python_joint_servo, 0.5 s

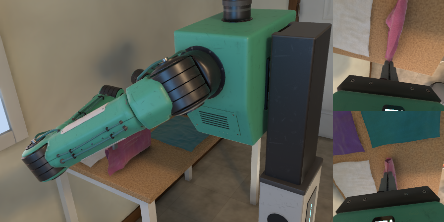R joints 59 31 -79 111 56 -92 -15, 512 -87 112, 13 0 -99, -99 0 -13, 2. L joints 58 31 -78 111 55 -92 -14, 513 87 112, 14 1 -99, -99 -1 -14, 2. Torso joints 727. Base. Camera -359 859 779, 56 -71 -43, -81 -59 -8
right.servo_j([1.021, 0.546, -1.375, 1.929, 0.973, -1.599, -0.257])
right.gripper.move(0.002)
left.servo_j([1.014, 0.542, -1.369, 1.931, 0.952, -1.612, -0.247])
left.gripper.move(0.002)
torso.move(0.727)
base.move(0.000, 0.000, 0.000)

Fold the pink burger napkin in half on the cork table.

right.servo_j([0.955, 0.575, -1.440, 2.048, 0.790, -1.576, -0.150])
left.servo_j([0.948, 0.568, -1.438, 2.052, 0.766, -1.595, -0.137])
left.gripper.move(0.003)
